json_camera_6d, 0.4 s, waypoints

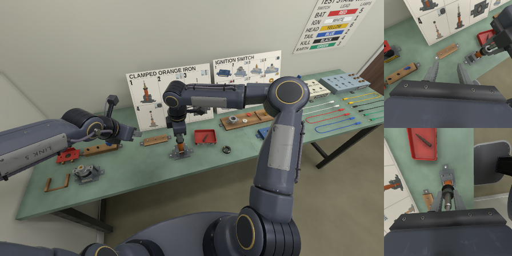R -53 35 692, 0 64 77, 18 76 -63, 26. L -225 16 616, 19 11 98, 94 26 -21, 46. Base. Camera 696, 0 -64 -77
{"right": {"position": [-0.053, 0.035, 0.692], "rotation": [0.983, -0.137, 0.119, 0.182, 0.755, -0.630], "gripper": 0.026}, "left": {"position": [-0.225, 0.016, 0.616], "rotation": [0.280, -0.959, 0.050, 0.941, 0.264, -0.214], "gripper": 0.046}, "base": [0.000, 0.000, 0.000]}

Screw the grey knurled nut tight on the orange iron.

{"right": {"position": [-0.053, 0.035, 0.692], "rotation": [0.728, 0.525, -0.441, -0.685, 0.559, -0.466], "gripper": 0.000}, "left": {"position": [-0.225, 0.016, 0.616], "rotation": [0.281, -0.958, 0.050, 0.941, 0.265, -0.213], "gripper": 0.046}, "base": [0.000, 0.000, 0.000]}
